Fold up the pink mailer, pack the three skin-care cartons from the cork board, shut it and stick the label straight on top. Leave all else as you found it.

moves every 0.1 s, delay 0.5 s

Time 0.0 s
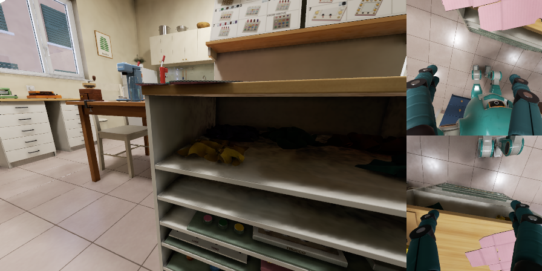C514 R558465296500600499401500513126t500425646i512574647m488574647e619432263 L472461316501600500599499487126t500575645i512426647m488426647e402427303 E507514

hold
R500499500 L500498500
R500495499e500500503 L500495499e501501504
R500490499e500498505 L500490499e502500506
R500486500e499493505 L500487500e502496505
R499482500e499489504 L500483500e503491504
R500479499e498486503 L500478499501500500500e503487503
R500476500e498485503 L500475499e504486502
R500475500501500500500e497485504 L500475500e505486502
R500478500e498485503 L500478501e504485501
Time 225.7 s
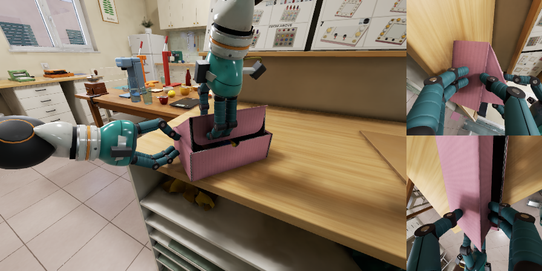C528 R500537329485592535537538415045t500471645i512532647m488532647e581465300 L478550330575534556528406520019t500518645i512482647m488482647e387509243 E487528

R501502501499500499500
R501503499497500498500
R502504498493500497500 Lt500491497
R503504497488500495500
R503503496484500493500t500503500i500497500m500498500
R503503496483500492500t500502500i500499500m500499500
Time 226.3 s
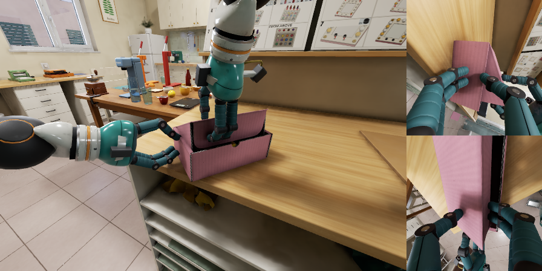C528 R501538328485592535537538415044t500471645i512532647m488532646e581466300 L478550330575534556528406520019t500519645i512482647m488482647e387509243 E487528

R502503496483500493500t500501500i500501500m500501500 Lt500492497
R502504496485500494500t500499500i500502500m500502500
R502505497489500495500i500502500m500501500
R501504498494500497500i500501500
hold
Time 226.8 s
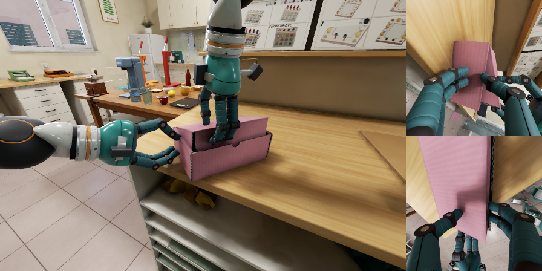C528 R502539326493598517539518410045t500469645i512532647m488532646e578466300 L478550329575534556528406520019t500519645i512482647m488482647e387509243 E487528

Rt500502499 Lt500491498
hold
R500502501
R500504501499500499500
R500507501t500502500
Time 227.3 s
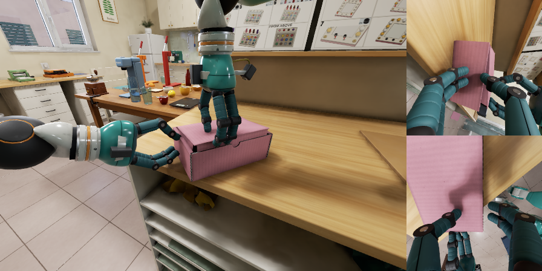C528 R503541324501600498540497408048t500468645i512533647m488532646e571467302 L478550329575534556528406520020t500519645i512482647m488482647e387509243 E487528

R501509501498500499500 Lt500492498
R501509501
hold
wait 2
R500487500t500503501i500492500m500492500 L497493498t500497498i500495500m500495500
R501472500499501500500i500489500m500490500 L494481496497501503500t500498498
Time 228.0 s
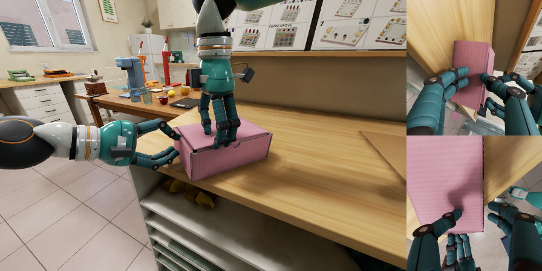C528 R502542324502600496540496408046t500469644i512533647m488532646e570469302 L478550329575534556528406520020t500519646i512482647m488482647e387509243 E487528

R503468500500504499500t500503501i500494500 L495474498496501506500t500502499
R506477498500508498500t500504500i500495500m500496500e502483498 L498477498494501509500t500507501
R507483498499510497500t500505500m500498500 L498481498492501510500t500507502
R507483499499510497500t500503500i500497500 L497481499492500510500
R509483497499511497500t500502500 L499481499492501511500
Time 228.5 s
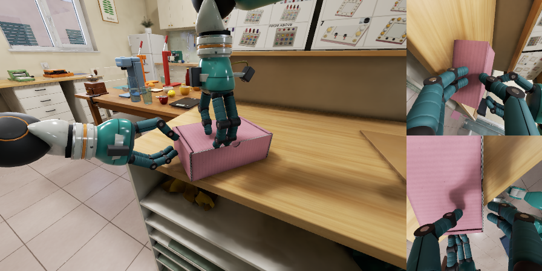C528 R502539323502600495540495408042t500471645i512530647m488529646e570468302 L477548328575536555529407522018t500516644i512480647m488480647e386506243 E487528

R523486492500520495500t500502500i500498500m500498500 L512478506489502517500e533445519
R540491487500531491500t500501500i500499500m500499500 L526477513485502522500e548454526
R550496485501537489500i500501500 L530482516486501521500e550470526
R552501484501538489500i500501500 L526492512488502516500e542488521
R550502484503537488500 L514498507493501509500
